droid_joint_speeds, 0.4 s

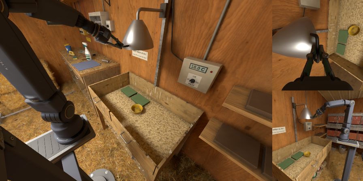R joints -46 -9 -6 110 -56 50 -19, 507 149 687, 82 -12 -56, -56 0 -83, 9. Camera 167 -394 814, 53 61 -59, 76 -65 0

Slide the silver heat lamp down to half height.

[0.07, 0.09, 0.05, 0.37, -0.35, -0.25, 0.52, 1.00]
